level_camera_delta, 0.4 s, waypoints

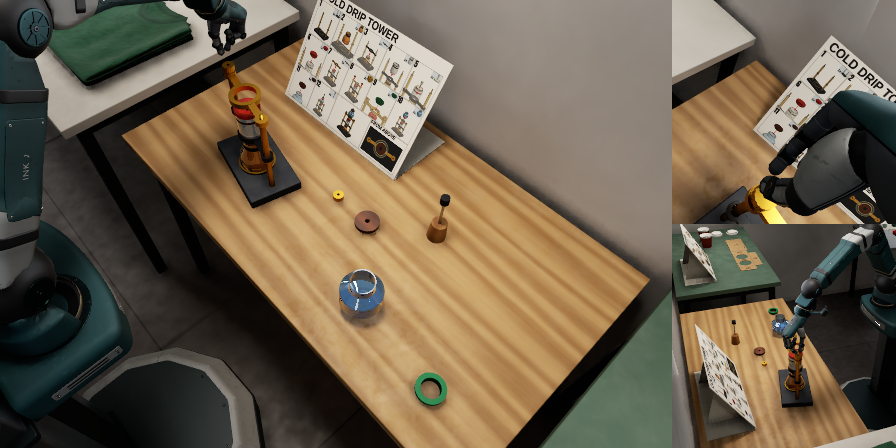R -235 675 920, -23 97 1, 62 14 77, 0, tips 16 35 123, 17 54 124, 6 43 74. Base. Camera 966, 0 82 57, 100 0 0

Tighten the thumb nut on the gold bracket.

R496508491499428450500t500500501i499504502m500500500 B500500500
